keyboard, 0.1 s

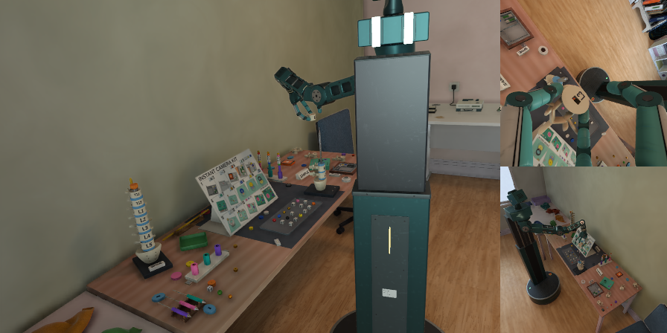R 252 417 1816, 48 85 -23, -17 -16 -97, 61, tips 0 -45 153, 43 25 152, -18 11 154. Base. Camera 841, -4 33 94, 99 12 0

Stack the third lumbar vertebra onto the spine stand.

> f6 x15
